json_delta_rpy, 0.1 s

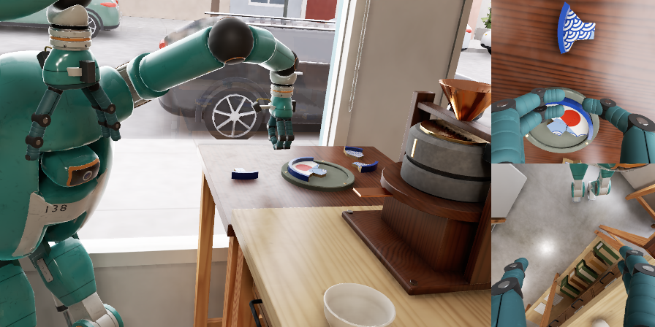R 345 -139 246, 0 0 -100, 0 100 0, 126, tips 0 -75 146, 12 74 147, -12 74 147. L 352 513 79, 3 -1 -100, -79 61 -3, 21, tips 0 20 129, 12 -18 130, -12 -18 130. Base. Camera 973 -603 513, -51 78 -36, 82 57 9

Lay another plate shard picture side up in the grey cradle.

{"left": {"position": {"x": -6.1, "y": -20.6, "z": -0.2}, "rotation": {"roll": 0.4, "pitch": 0.8, "yaw": -0.9}}}
